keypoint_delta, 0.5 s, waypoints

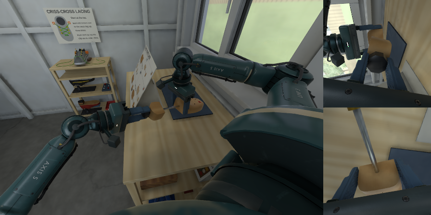R 78 344 429, 4 100 3, -54 -1 84, 69. L -62 302 340, 82 22 53, -35 93 15, 32. Base. Head -39 39. Camera 1229, 0 63 78, 100 0 0

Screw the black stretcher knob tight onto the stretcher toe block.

R500498499495501510505500493 L500500500494516502506483497 B500500500
